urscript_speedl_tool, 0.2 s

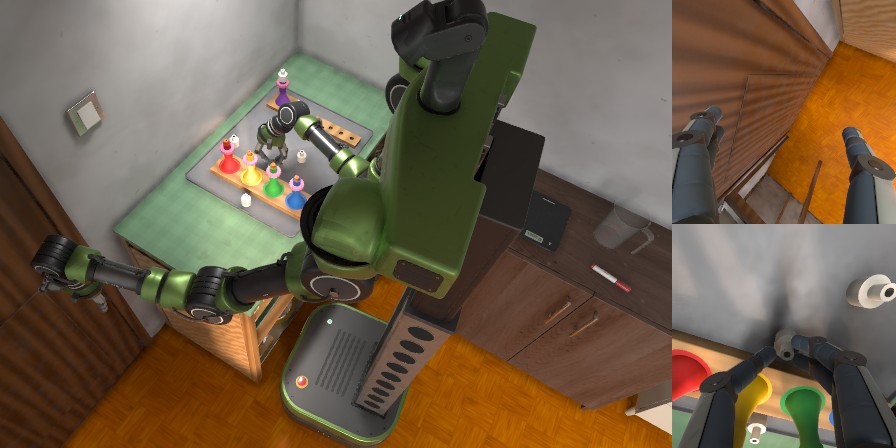R -99 1274 1062, 0 100 0, 100 0 -7, 17, tips 0 -17 146, 12 16 147, -12 16 147. L -551 1180 498, -47 88 9, 86 48 -17, 126, tips 0 75 145, 12 -74 147, -12 -74 147. Base. Camera 1325, 8 84 54, 100 -9 0

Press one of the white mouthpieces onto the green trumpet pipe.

speedl(in_tool([0.000, 0.000, 0.002, 0.00, 0.00, 0.00]), a=5) # right
rq_move(243) # right
set_thumb([0.000, 0.016, 0.000]) # right
set_index([0.000, -0.016, 0.000]) # right
set_middle([0.000, -0.016, 0.000]) # right
speedl(in_tool([0.000, 0.000, 0.000, 0.00, 0.00, 0.00]), a=5) # left
rq_move(0) # left
set_thumb([0.000, 0.000, 0.000]) # left
set_index([0.000, 0.000, 0.000]) # left
set_middle([0.000, 0.000, 0.000]) # left
set_base([0.000, 0.000, 0.00])
